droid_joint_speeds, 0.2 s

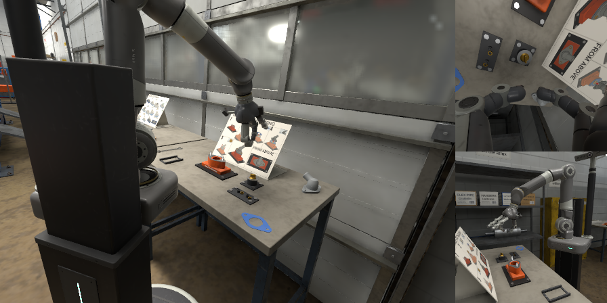R joints 53 -6 11 125 -10 47 -47, 405 -300 212, 26 -22 -94, 95 -12 29, 16, tips 0 -21 158, 30 125 157, 0 19 160, -30 122 159. Torso joints 716. Base. Camera -425 -399 435, 92 22 -31, 26 -96 8

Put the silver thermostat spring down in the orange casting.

[-0.04, 0.36, 0.28, -0.21, -0.88, 0.04, 0.85, 0.89, 0.000, 0.000, 0.000, 0.000, 0.000, 0.000, 0.000, 0.000, 0.000, 0.000, 0.000, 0.000, 0.000, 0.000, 0.000, 0.00]
